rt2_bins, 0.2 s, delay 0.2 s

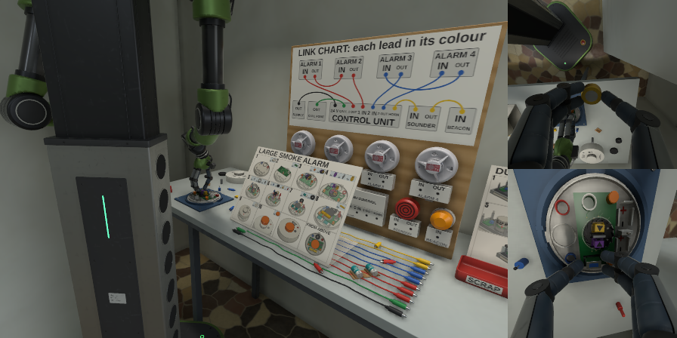R 400 -92 45, -13 9 -99, -79 59 16, 25, tips 0 -21 146, 12 20 147, -12 21 147. L 309 135 222, -2 -2 -100, 77 64 -3, 23, tips 0 21 145, 12 -20 146, -12 -19 146. Base. Camera -780 -391 474, 96 5 -27, 5 -100 1

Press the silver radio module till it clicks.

0 120 134 131 125 126 130 205 128 128 128 128 128 128 128 128 128 128 128 128 128 128 128 239 128 128 128 128 128 128 128 128 128 128 128 128
